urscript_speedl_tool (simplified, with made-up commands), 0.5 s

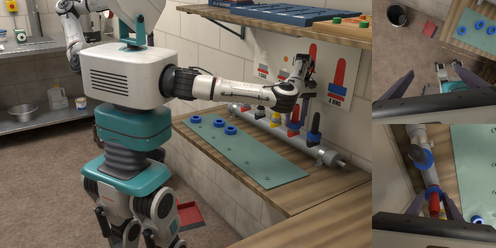R 445 611 1328, 0 100 0, -100 0 -10, 53. L -218 393 1567, 0 100 0, 85 0 -53, 128. Base. Camera 718, 0 42 91, 100 1 0

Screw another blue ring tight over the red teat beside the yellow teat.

right: speedl(in_tool([-0.001, -0.001, 0.001, -0.01, 0.00, -1.72]), a=5)
right: rq_move(128)
left: speedl(in_tool([0.000, 0.000, 0.000, 0.00, 0.00, 0.00]), a=5)
left: rq_move(0)
set_base([0.000, 0.000, 0.000])
